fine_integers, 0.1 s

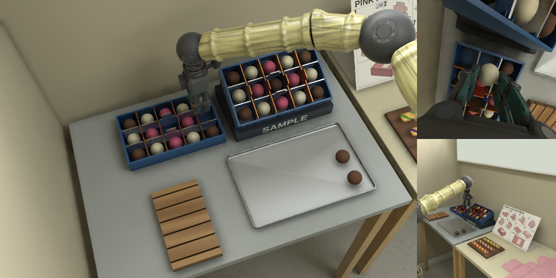R 953 -164 976, -1 0 -100, -89 46 1, 38. Base. Camera 289 387 2100, 41 -35 -84, -72 -69 -6
95318,-16439,97598,16323,-26814,-93,3839,0,0,0

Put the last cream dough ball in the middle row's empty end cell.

95242,-16560,94993,16350,-26869,-20,3796,-2,0,-2
